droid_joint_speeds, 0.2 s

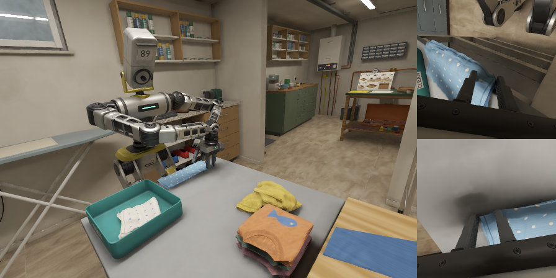R joints 73 -17 -88 58 78 -90 -106, 389 147 14, -10 -4 -99, 1 -100 4, 31. L joints 37 74 -71 131 82 -40 42, 282 141 2, 6 -64 -77, 7 77 -64, 35. Torso joints 341. Base. Camera 1044 -481 460, -69 66 -31, 71 70 -7

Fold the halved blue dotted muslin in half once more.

[0.00, 0.04, -0.01, 0.06, 0.00, -0.03, 0.01, 0.74, 0.00, 0.00, 0.00, 0.00, 0.00, 0.00, 0.00, 0.71, 0.000, 0.000, 0.000, 0.00]
